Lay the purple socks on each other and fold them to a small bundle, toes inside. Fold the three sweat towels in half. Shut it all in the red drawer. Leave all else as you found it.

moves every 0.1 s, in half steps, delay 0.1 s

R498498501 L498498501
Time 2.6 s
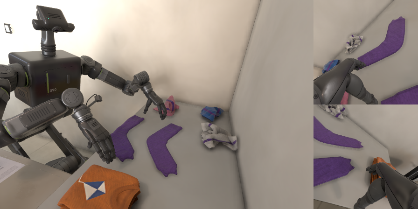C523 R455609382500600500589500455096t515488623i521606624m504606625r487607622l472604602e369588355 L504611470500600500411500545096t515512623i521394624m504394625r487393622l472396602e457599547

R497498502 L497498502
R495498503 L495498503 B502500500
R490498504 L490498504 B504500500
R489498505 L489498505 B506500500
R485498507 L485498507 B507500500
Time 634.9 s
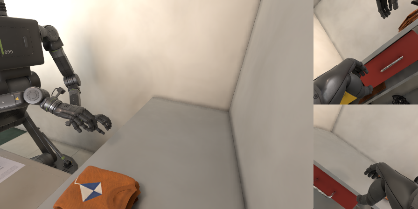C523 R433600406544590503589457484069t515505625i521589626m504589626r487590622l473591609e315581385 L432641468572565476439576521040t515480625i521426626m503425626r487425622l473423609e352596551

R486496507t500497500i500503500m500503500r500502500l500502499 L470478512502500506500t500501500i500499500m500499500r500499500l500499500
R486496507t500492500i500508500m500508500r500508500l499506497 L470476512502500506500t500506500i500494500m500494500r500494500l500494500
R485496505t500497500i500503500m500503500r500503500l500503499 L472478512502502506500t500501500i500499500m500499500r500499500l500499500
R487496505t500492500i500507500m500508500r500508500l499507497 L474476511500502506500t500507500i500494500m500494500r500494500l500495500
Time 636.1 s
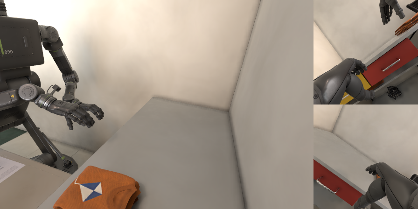C523 R426599409544590502589457483096t515488623i522605625m504605625r487606622l472603603e311583385 L418629474564574477431568525068t515495625i521412626m504412626r487411622l473410609e344594565

Rl500502499 L496496501t500515498i500486498m500484499l499488494
Lt500510498i500490498r500491499
Lr500495499l499491496
Lm500499500
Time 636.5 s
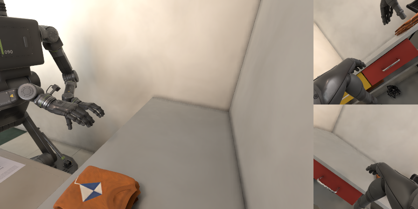C523 R425598409544590502589457483096t515488623i522606624m504606625r487607622l472604602e310583386 L417629474563574477430567525096t515511623i521395624m504394625r487396622l473401605e343594565

hold
hold
L498498501
hold
hold
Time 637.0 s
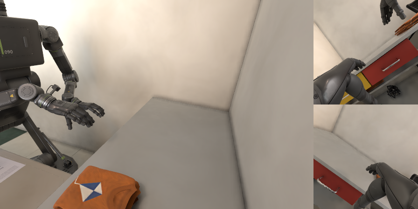C523 R426598409544590502589457483096t515488623i522606624m504606625r487607622l472605602e310583386 L417629474563574477430567525096t515512623i521394624m504394625r487394621l472396602e343594565

hold
hold
hold
hold
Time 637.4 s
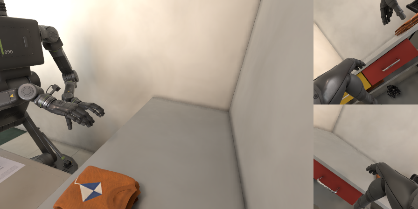C523 R426598409544590502589457483096t515488623i522606624m504606625r487607622l472605602e310583386 L417629474563574477430567525096t515512623i521394624m504394625r487394621l472396602e343594565

hold
hold
hold
